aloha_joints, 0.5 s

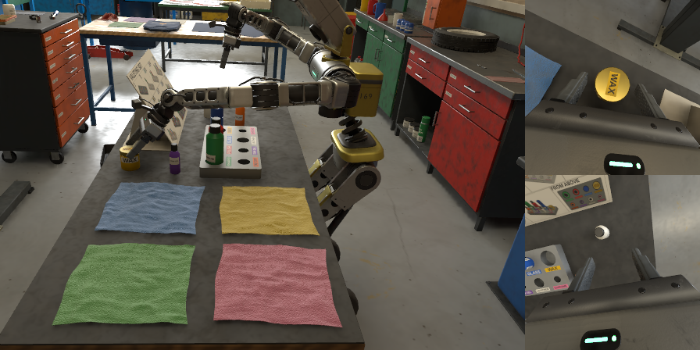R joints 113 53 -86 105 -83 99 -127, 453 -232 1044, 26 0 -97, 0 -100 0, 66. L joints 95 28 -110 49 75 -46 48, 731 298 886, 65 15 -74, 23 -97 0, 85. Torso joints 321. Base. Camera 422 1596 1474, -8 -89 -46, -100 6 6
[1.651, 0.481, -1.920, 0.862, 1.304, -0.810, 0.830, 0.77, 1.972, 0.918, -1.500, 1.833, -1.445, 1.725, -2.214, 0.60, 0.321, 0.000, 0.000, 0.000]

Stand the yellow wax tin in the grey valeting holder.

[1.606, 0.453, -1.909, 0.796, 1.306, -0.777, 0.806, 0.77, 1.971, 0.918, -1.500, 1.832, -1.444, 1.725, -2.214, 0.60, 0.321, 0.000, 0.000, 0.000]
